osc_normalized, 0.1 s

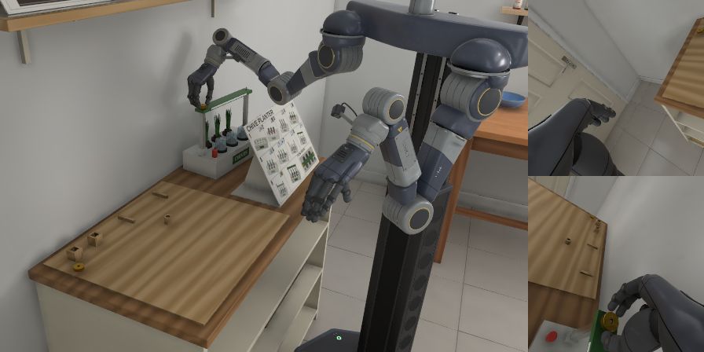R 256 -694 277, 1 0 -100, 98 18 1, 27, tips 15 25 124, 24 68 125, 6 68 125, -10 40 66, -21 39 59. L 429 145 325, 0 0 -100, -100 0 0, 96, tips 15 12 123, 21 -106 124, 4 -106 125, -13 -107 122, -28 -104 102. Base. Camera 1089 778 835, -54 -71 -45, -81 59 5

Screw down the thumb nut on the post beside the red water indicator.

[0.001, 0.002, -0.005, 0.000, 0.000, 0.000, 0.58, 0.000, 0.011, 0.000, 0.000, -0.013, 0.000, 0.000, -0.018, 0.000, 0.000, 0.000, 0.000, 0.000, 0.000, 0.000, 0.000, 0.000, 0.000, 0.000, 0.000, 0.000, -1.00, 0.000, 0.000, 0.000, 0.000, 0.000, 0.000, 0.000, 0.000, 0.000, 0.000, 0.000, 0.000, 0.000, 0.000, 0.000, 0.000, 0.000, 0.000]
